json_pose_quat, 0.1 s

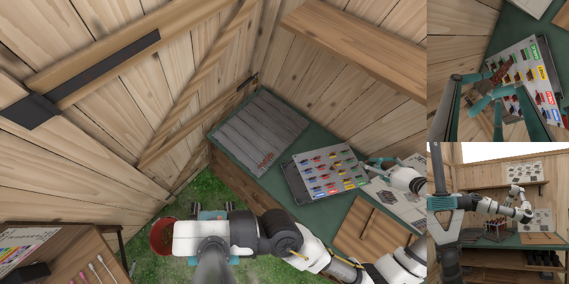R 278 -670 283, 60 -3 -80, -58 67 -46, 44, tips 0 -20 200, -38 -22 122, -18 12 200. Base. Camera 47 -13 1033, 42 0 -91, -1 -100 -1
{"arm": {"position": [0.278, -0.670, 0.283], "rotation": [0.284, -0.382, 0.868, -0.142], "gripper": 0.044, "thumb": [0.000, -0.020, 0.200], "index": [-0.038, -0.022, 0.122], "middle": [-0.018, 0.012, 0.200]}, "base": [0.000, 0.000, 0.000]}

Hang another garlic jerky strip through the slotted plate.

{"arm": {"position": [0.280, -0.680, 0.262], "rotation": [0.267, -0.380, 0.878, -0.118], "gripper": 0.029, "thumb": [0.000, -0.018, 0.199], "middle": [-0.015, 0.008, 0.199]}}
